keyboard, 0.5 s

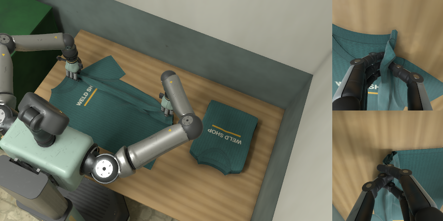R 106 1571 825, 1 100 -1, -40 0 -91, 0, tips 0 7 141, 23 -13 139, 0 20 152, -23 -12 140. L -403 1648 1075, 0 100 0, 41 0 91, 4, tips 0 9 141, 23 -12 145, 0 -13 145, -23 -12 145. Base. Camera 1671, 5 88 46, 100 -6 0

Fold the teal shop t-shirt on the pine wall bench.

L> a2 r16 s2 x4
